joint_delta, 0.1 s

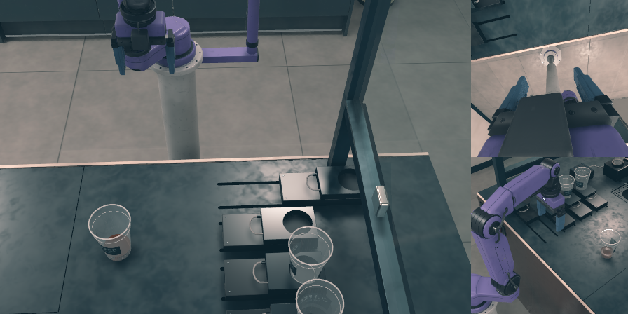R joints 42 -56 -9 100 0 89 14, 340 -32 1219, 0 0 -100, 0 -100 0, 94. Camera 1213 103 1942, -64 4 -76, 5 100 1

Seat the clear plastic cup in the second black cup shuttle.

R500506509509496472509500
